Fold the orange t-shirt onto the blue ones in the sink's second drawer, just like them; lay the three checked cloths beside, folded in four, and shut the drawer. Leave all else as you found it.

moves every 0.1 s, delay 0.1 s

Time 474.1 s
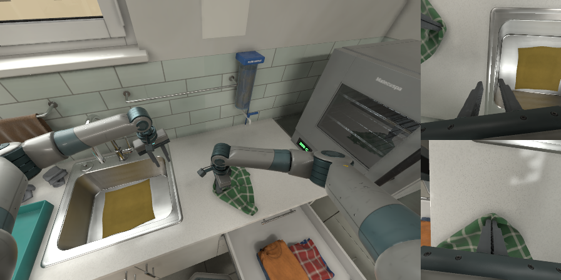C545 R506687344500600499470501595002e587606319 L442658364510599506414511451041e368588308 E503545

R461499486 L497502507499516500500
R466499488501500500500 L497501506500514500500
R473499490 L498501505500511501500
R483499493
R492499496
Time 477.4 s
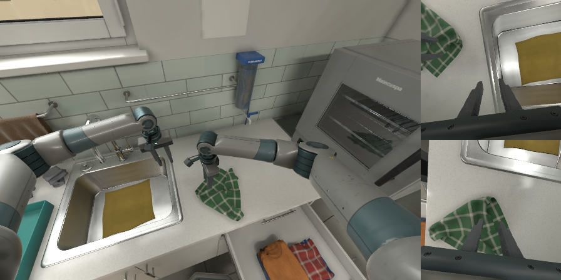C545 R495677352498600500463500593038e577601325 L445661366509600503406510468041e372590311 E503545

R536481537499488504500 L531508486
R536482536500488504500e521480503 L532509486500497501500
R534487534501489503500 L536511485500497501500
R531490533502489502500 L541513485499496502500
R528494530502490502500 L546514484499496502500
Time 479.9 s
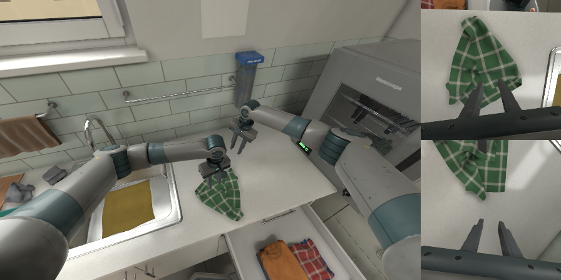C545 R530669393488599503427489567038e591589325 L501680348500600500413500451038e419608326 E503545

L500514511500481500500
L500515512501481500500
L499517509501484500500
L499517506501489500500
L499516503
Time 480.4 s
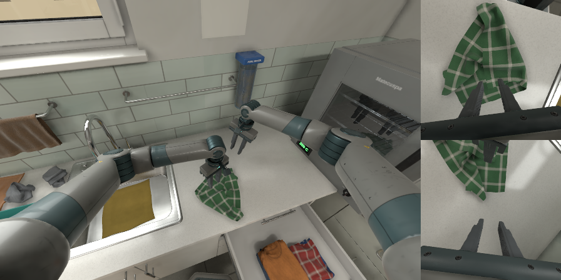C545 R530669393488599503427489567038e591589325 L501685353500600500425500434038e421612324 E503545

L500513501
hold
L500504499500500500500
hold
hold
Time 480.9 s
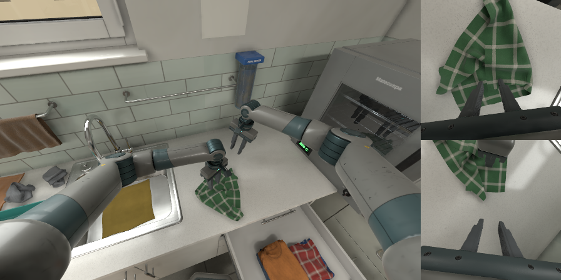C545 R530669393488599503427489567038e591589325 L501691354500600500430500429038e422614323 E503545

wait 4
L499498499
hold
hold
L499500499
L499501499
L499502499
L499502499
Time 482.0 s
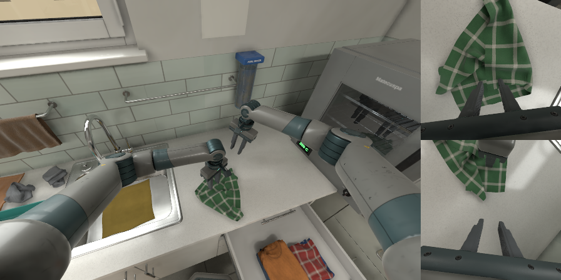C545 R530669393488599503427489567038e591589325 L501691354500600500430500429038e422614323 E503545

L500503499
L500503499
L500503499
L500502499
hold
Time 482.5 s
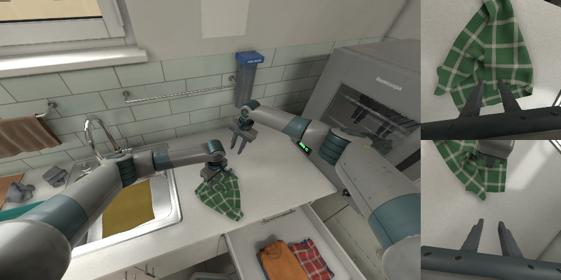C545 R530669393488599503427489567038e591589325 L501692354500600500430500429038e423615322 E503545

hold
L499502498500500500492
L498502497
L497501496500500499490
L496501495
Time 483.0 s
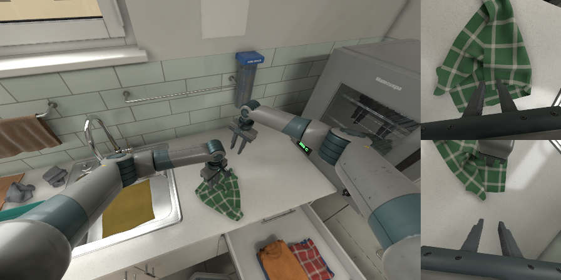C545 R530669394488599503427489567038e591589325 L501692354499600500430499429023e423615323 E503545

L496501495500500499496
L495501495
L495501495500500500493
L495502495
L496502495500500500496
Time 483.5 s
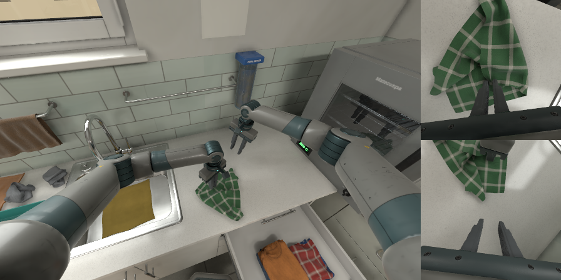C545 R530669394488599503427489567038e591589325 L500692353500600500430500429011e421615322 E503545

L495502495
L496502495500500500495
L496502495
L496502496
hold
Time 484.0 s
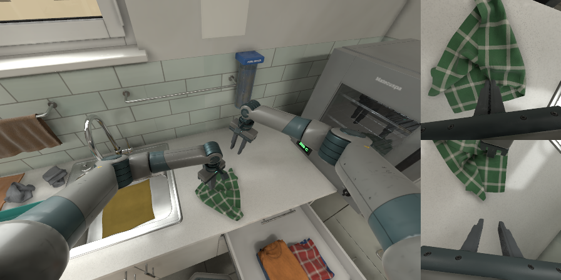C545 R530669394488599503427489567038e591589325 L498692351500600500430500429003e419615321 E503545

hold
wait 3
L498499496
L496496495
L495491493
L494487492
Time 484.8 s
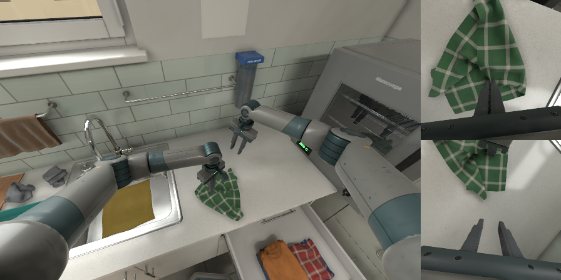C545 R530669394488599503427489567038e591589325 L498692351500600500430500429003e418615321 E503545

L494483491
L495483491
L496485492
L496488493
hold
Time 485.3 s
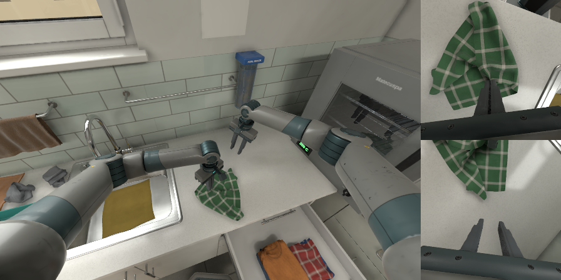C545 R530669393488599503427489567038e591589325 L496686348500600500430500429003e415614321 E503545

L498495497
hold
hold
hold
hold
hold
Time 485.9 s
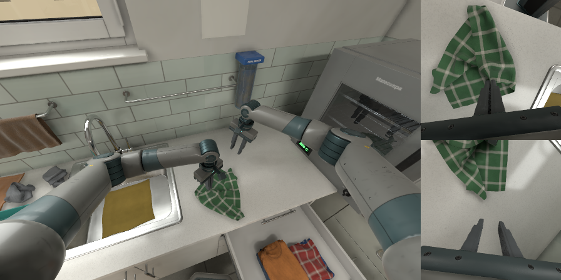C545 R530669393488599503427489567038e591589325 L495684347500600500430500429003e414613321 E503545

R497499498 L497496496501499500500
R495500497500499500500 L494491493501499499500
R491501495500498499500 L490485489501498498500
R488501494 L486480485501498497500
R485501492500498498500 L483478483501497497500
R484502492500498498500 L481477482501497497500
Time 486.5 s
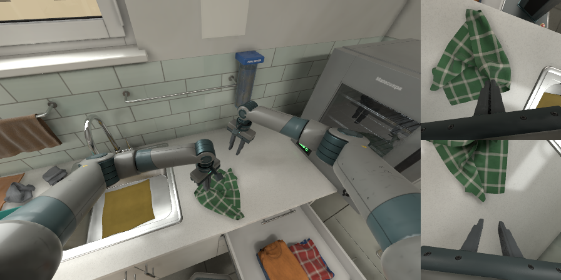C545 R527670392489599503426490566038e590589325 L492680343502600501431502428003e410612321 E503545

R482503490500498498500 L480480481501497496500
R479504488500497498500 L479483480502497496500
R476506486499497497500e480501505 L477488480503497496500
R474507484499497496500 L475490480503497496500
R474508484499497496500 L474494480503497495500
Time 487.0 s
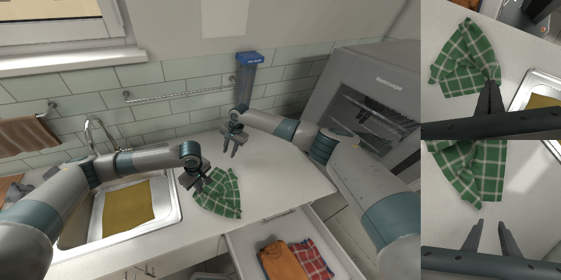C545 R520672388492600502423493563038e585590327 L484673336507600504434508425003e398611317 E503545

R474509483499496496500 L474498480503496495500
R477511483499497496500 L474503480503496496500
R478513484499497497500 L475507481503496497500
R481515485500498497500 L475512482503496498500
R482516485500498498500 L476515483503497498500
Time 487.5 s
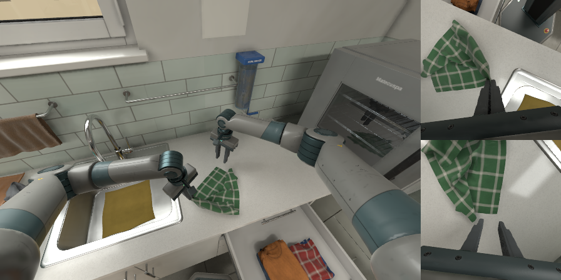C545 R511675383497600500420497560038e577592328 L475673330512599509439514422003e384612308 E503545

R485515487500499498500 L480514485502497498500
R488511490500499498500 L484511488
R493507493 L490507493501498499500
R497503496
L499501498
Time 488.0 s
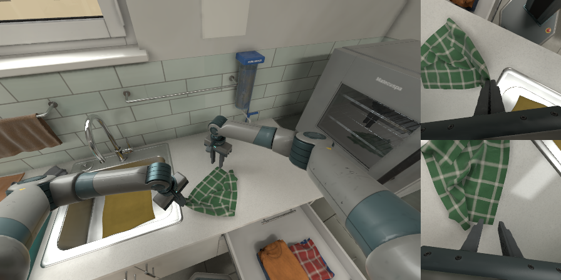C545 R505681379500600500419500559038e572595328 L467678325514598512442518421003e375613299 E503545

hold
hold
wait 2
L502499499
hold
hold
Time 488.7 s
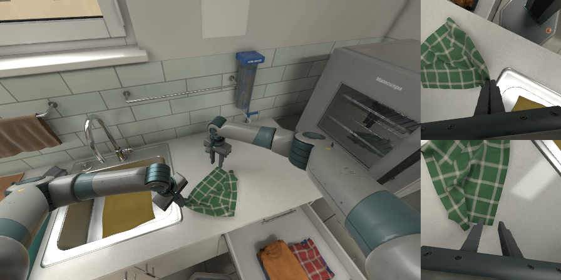C545 R505681378500600500419500559038e571595328 L467679324514598512442518420003e374613299 E503545

hold
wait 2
R501502498
R501506498500501500500
R502511497500503501500
R502515497500504501500
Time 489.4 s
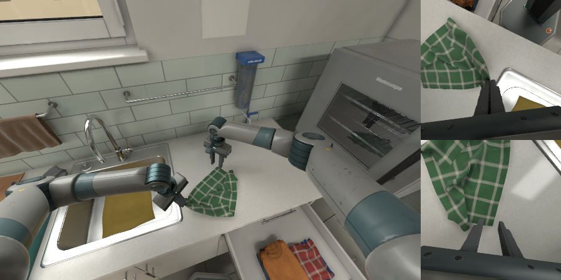C545 R505682378500600500419500559038e571595328 L467679324514598512442518420003e375613299 E503545

R503517498500504500500
R503518498500504500500
R502516498500504500500
R502513497
R502508498
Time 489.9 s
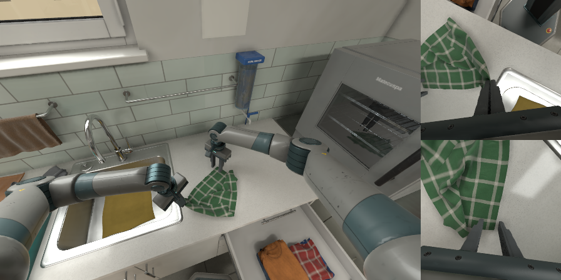C545 R505689378500600500423500563038e570599326 L467679324514598512442518420003e375613299 E503545

hold
hold
R501499499
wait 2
R501499499
R501501499
R501502499
R501503498
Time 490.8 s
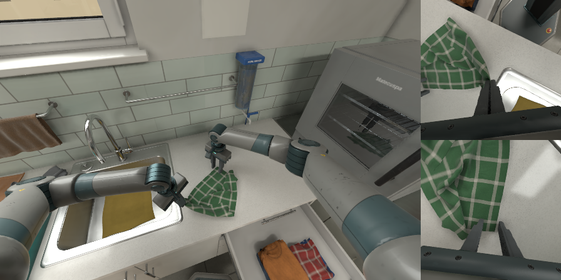C545 R505691378500600500423500564038e570601326 L467679324514598512442518420003e375613299 E503545

R501503498
R501503499
R501503499
hold
hold
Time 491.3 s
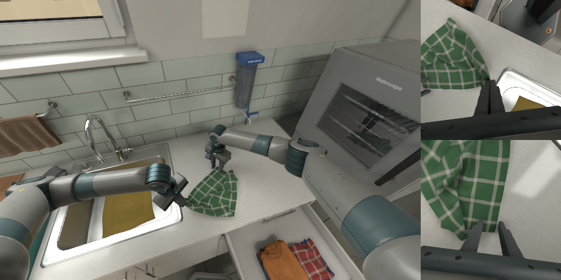C545 R505692378500600500423500564038e569601326 L467679324514598512442518420003e375613299 E503545

hold
R502503498500501501494
R503503497
R504502496500500501492
R504502495
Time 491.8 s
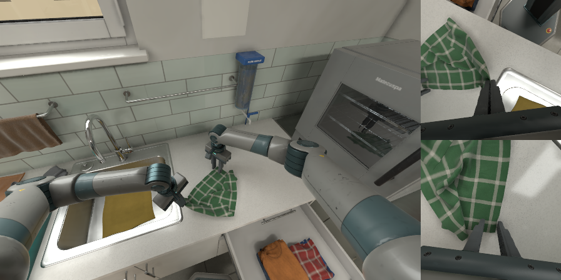C545 R506692378500600500424500565032e569601326 L467679325514598512442518420003e375613299 E503545

R505502495500500500490
R505502494500500500490
R505502495500500500496
R505502494
R505502494500500501496
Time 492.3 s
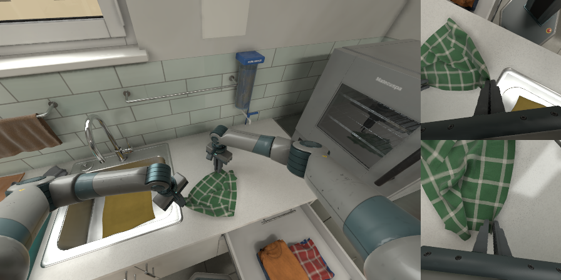C545 R507692377500600500424500565011e571601325 L467679325514598512442518420003e375613299 E503545

R506502494
R505503494
R505503495
hold
R504502496
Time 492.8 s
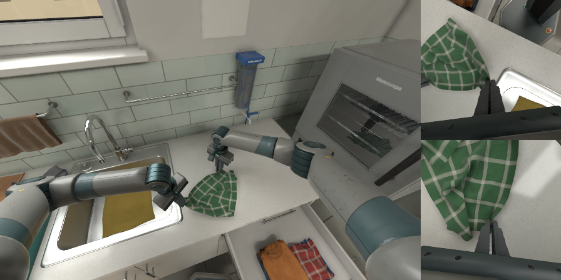C545 R508692376499600501424499565006e574602325 L467679325514598512442518420003e375613299 E503545

hold
R502503497
hold
hold
R504496498500501500500 L501494501501501501500
R507489499501503500500 L501489503502503501500
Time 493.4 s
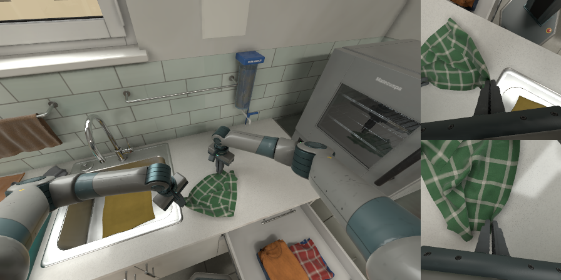C545 R509692375499600500424499565006e575602325 L467679325514598512442518420003e375613299 E503545

R511477501502505501495 L500481506503505501500
R514466503503506502500 L500474508504506502500
R516460503504507502500 L499470509504507502500
R516457503504508502500 L500468510504508502500
R517457504504508501500 L500468511504508502500
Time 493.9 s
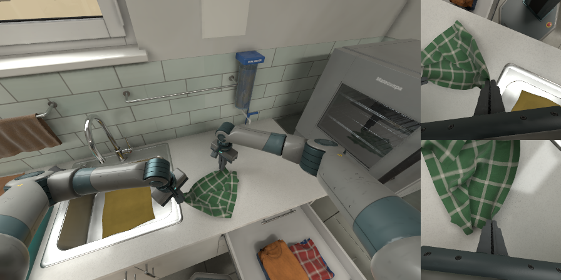C545 R512684376498600503428496569002e582598325 L467672327513598515437520425003e375609302 E503545

R518458505504508501500 L500467513504508503500
R517458506505508502500 L499466515505509504500
R517458506505509503500e524480499 L500465518506510505500
R516458507506511504500e524480498 L500464521507511506500
R516457508507511504500 L500463523507511506500
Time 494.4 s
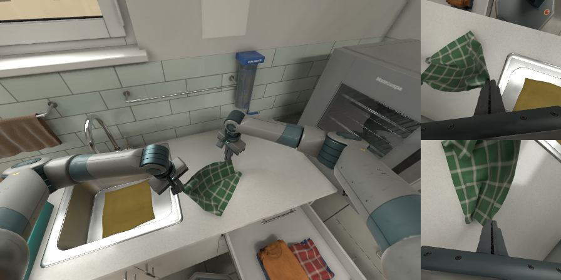C545 R519668378497599510436490576002e592591324 L466659333511598519428521434003e375602308 E503545

R516458509507512504500 L500463525508511507500
R516458509507512504500 L500463526508511507500
R515459509506512504500 L500463527508511507500
R515460510506511504500 L499464529508511507500
R513462510507510505500 L498465530508511507500
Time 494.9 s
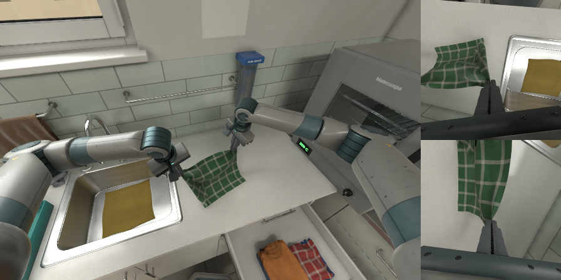C545 R525651382493598520450479584002e601584323 L466645343506596528417520448003e378592315 E503545

R511464510507510505500 L497467532507511507500
R509467510507509505500 L496470534507511507500
R508468511507508505500 L495472535506510508500
R507470511507508505500 L494473537506510508500
R506471511507508505500 L494475537506510507500
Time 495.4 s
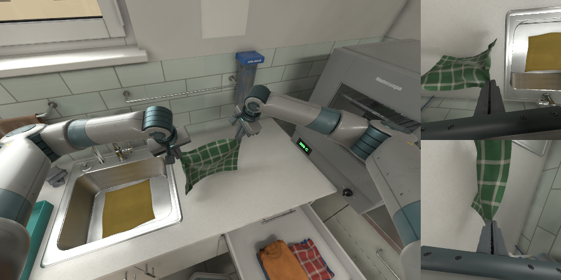C545 R529637387490595530463469587002e607579321 L464633356501593536409516463003e380582320 E503545

R506475509506507504500 L494478532505508506500
R504480507505505503500 L495483525504507505500
R502487504 L497488515
R501493501502502501500
R501497500 L500497502
